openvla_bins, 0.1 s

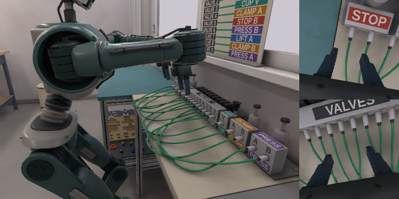R 159 -44 875, 21 90 39, 22 34 -91, 64. L 105 -137 1170, 22 90 37, 22 33 -92, 44. Base. Camera 1184, 0 -94 -34

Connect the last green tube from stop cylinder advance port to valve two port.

126 131 110 128 128 128 231 119 123 124 128 128 128 183 128 128 128
